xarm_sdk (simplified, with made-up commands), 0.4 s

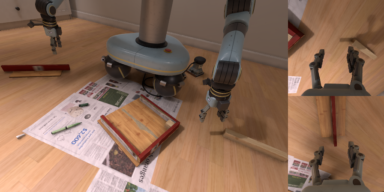R 262 -522 159, -5 -19 -98, -78 -61 16, 70. L 304 431 114, -12 20 -97, -49 84 23, 68. Camera 792 289 526, -72 -26 -64, -42 90 11
right.set_servo_cartesian([262.2, -521.5, 159.0, 170.9, -6.4, -50.9])
right.set_gripper_position(575)
left.set_servo_cartesian([304.1, 431.4, 113.8, 166.8, -0.1, -149.8])
left.set_gripper_position(554)

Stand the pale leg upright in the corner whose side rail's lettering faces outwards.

right.set_servo_cartesian([262.3, -521.5, 159.0, 170.9, -6.4, -50.9])
left.set_servo_cartesian([272.3, 505.9, 117.5, 167.9, 12.6, -119.2])
